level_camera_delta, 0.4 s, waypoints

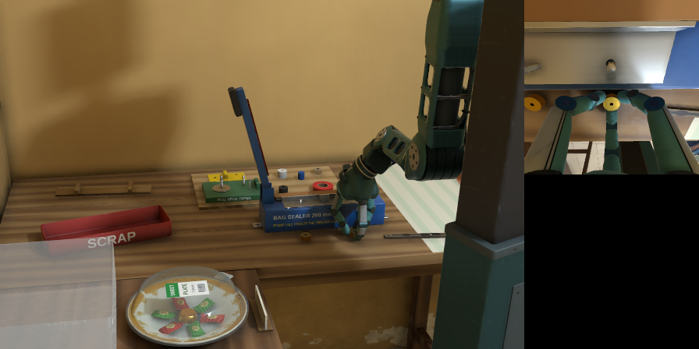R 233 818 1580, 0 100 0, 94 0 -34, 22, tips 0 -20 153, 16 9 153, -17 10 153. Base. Camera 834, 1 39 92, 100 -1 0

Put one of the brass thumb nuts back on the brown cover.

R500480501500500500483t500514494i484490490m517490490 B500500500
